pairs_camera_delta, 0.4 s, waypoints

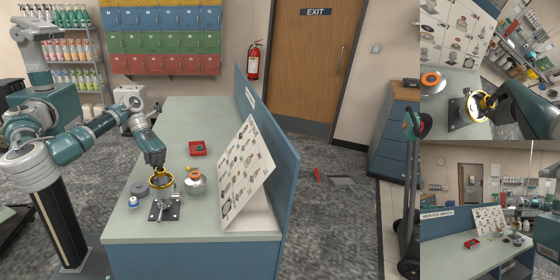R -183 93 812, -5 91 41, 77 29 -56, 0, tips 15 39 124, 16 54 125, 7 45 64, -10 42 57, -22 42 52. Base. Camera 648, -1 -89 -46

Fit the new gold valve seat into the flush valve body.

position x=+1 y=+22 z=+12 rotation rx=+2.6 ry=+0.8 rz=-1.6 grip=+1 thumb thumb_x=+0 thumb_y=+5 thumb_z=-1 index index_x=+1 index_y=-7 index_z=-3 middle middle_x=+0 middle_y=+0 middle_z=+0 ring ring_x=+0 ring_y=-1 ring_z=+0 little little_x=+0 little_y=+0 little_z=+0 | base forward=+0 left=+0 turn_left=+0.0
